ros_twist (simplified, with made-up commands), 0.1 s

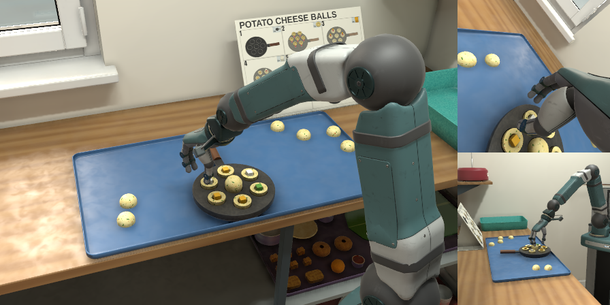R 554 -149 97, 0 0 -100, 95 -31 0, 44, tips 15 17 124, 24 76 126, 6 76 125. Base. Camera -2 562 775, 46 -68 -57, -83 -56 1

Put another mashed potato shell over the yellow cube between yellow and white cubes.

twist: {linear: {x: 0.134, y: 0.189, z: -0.008}, angular: {x: 0.07, y: 0.00, z: 0.37}}
gripper: {position: 0.044}
thumb: {thumb_x: 0.000, thumb_y: 0.000, thumb_z: 0.000}
index: {index_x: 0.000, index_y: 0.000, index_z: 0.000}
middle: {middle_x: 0.000, middle_y: 0.000, middle_z: 0.000}
cmd_vel: {linear: {x: 0.000, y: 0.000}, angular: {z: 0.00}}
